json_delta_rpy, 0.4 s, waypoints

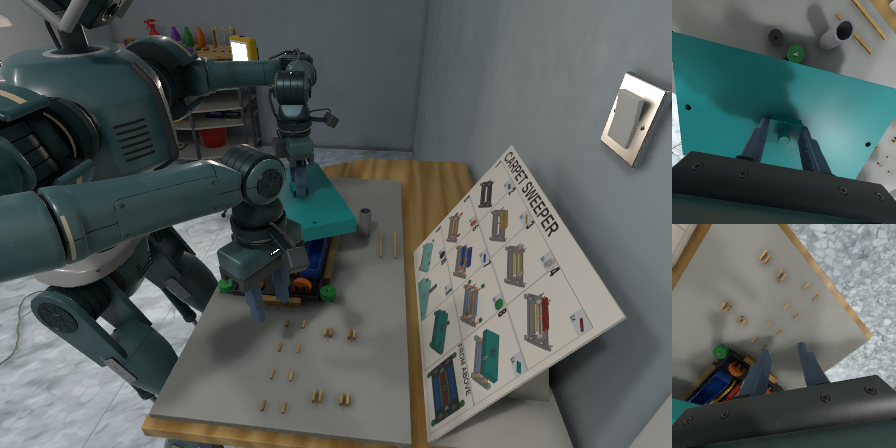R 405 -260 128, 0 0 -100, -53 -85 0, 38. L 379 81 138, 0 0 -100, 43 -90 0, 39. Base. Camera 553 -662 543, -10 83 -55, 99 12 0

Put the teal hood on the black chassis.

{"right": {"position": {"x": 0.0, "y": 0.1, "z": 0.1}}, "left": {"position": {"x": -5.0, "y": -66.5, "z": -1.8}, "rotation": {"roll": 0.1, "pitch": 0.1, "yaw": -20.8}, "grip": 0.01}, "base": {"forward": -0.1, "left": 0.0, "turn_left": 0.0}}
